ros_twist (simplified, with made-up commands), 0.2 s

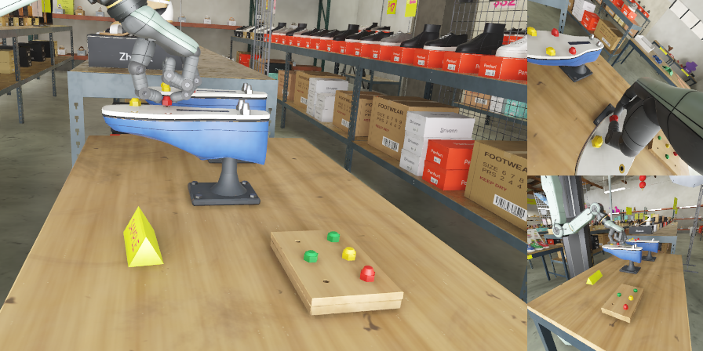R 148 418 162, 0 0 -100, 14 99 0, 5, tips 23 38 129, 24 71 131, 8 54 76, -14 52 68. Base. Camera 932 65 297, -77 56 -29, 57 82 6

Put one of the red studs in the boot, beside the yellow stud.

twist: {linear: {x: -0.002, y: 0.004, z: 0.004}, angular: {x: -0.15, y: 0.01, z: 0.85}}
gripper: {position: 0.010}
thumb: {thumb_x: 0.000, thumb_y: -0.015, thumb_z: 0.000}
index: {index_x: -0.005, index_y: 0.024, index_z: 0.000}
middle: {middle_x: 0.000, middle_y: 0.000, middle_z: 0.000}
ring: {ring_x: 0.000, ring_y: 0.000, ring_z: 0.000}
cmd_vel: {linear: {x: 0.000, y: 0.000}, angular: {z: 0.00}}
